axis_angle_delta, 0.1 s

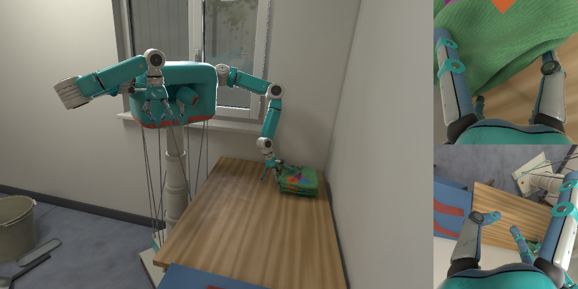R 350 -229 1279, 0 0 -100, -23 97 0, 26, tips 0 -20 123, 96 0 108, 0 20 123, -96 0 108. L 389 451 849, 31 31 -90, 70 -71 0, 126, tips 0 73 123, 95 0 110, 0 -73 123, -95 0 110. Base. Camera 1249 -574 1560, -76 53 -38, 56 83 3

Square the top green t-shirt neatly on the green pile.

right position: 0.0 0.0 0.0; gripper: 2.6; thumb: 0.0 -0.1 0.0; index: 0.1 0.0 0.0; middle: 0.0 0.0 0.0; ring: 0.0 0.0 0.0
left position: -0.5 -0.5 0.1; rotation: -0.95 0.30 0.09 0.1; thumb: 0.0 0.0 0.0; index: 0.2 0.0 -0.2; middle: 0.0 0.0 0.0; ring: -0.2 0.0 -0.2
